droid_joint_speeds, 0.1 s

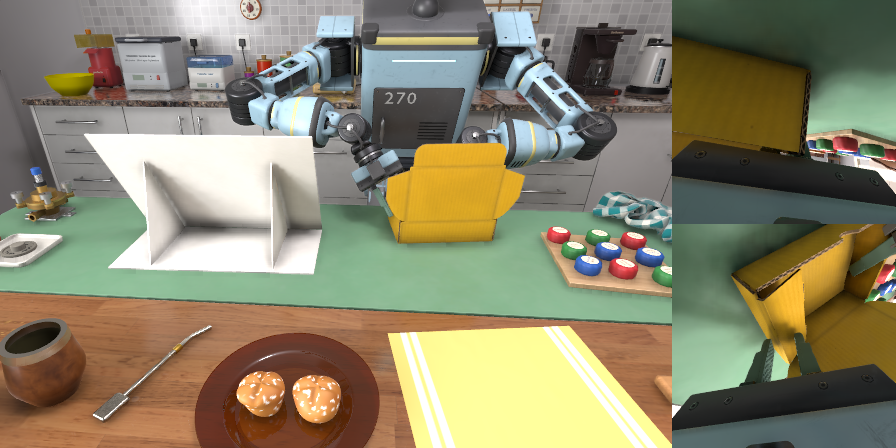R joints 96 44 -90 117 49 -48 84, 503 -78 63, 42 49 -76, -10 86 50, 30. L joints 79 35 -87 123 8 -93 92, 478 130 23, 71 8 -70, -11 99 0, 9. Torso joints 400. Base. Camera 1360 -161 442, -89 -6 -44, -7 100 0

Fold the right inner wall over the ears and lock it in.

[0.14, -0.36, -0.11, 0.02, -0.30, -0.83, 0.15, 0.73, 0.00, 0.00, 0.00, 0.00, 0.00, 0.00, 0.00, 0.94, -0.001, 0.000, 0.000, 0.00]
